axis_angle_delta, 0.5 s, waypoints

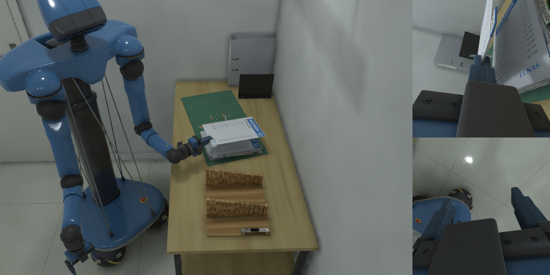R 459 -443 713, 0 0 -100, 0 -100 0, 94. L 456 373 897, 15 99 -5, 12 -7 -99, 2. Base. Camera 1364 -660 2155, -50 55 -67, 74 67 1

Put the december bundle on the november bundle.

right position: 0.0 0.0 0.0
left position: -1.4 0.7 -4.3; rotation: 0.60 0.77 0.21 5.6; gripper: 0.0
base: 0.0 0.0 0.0
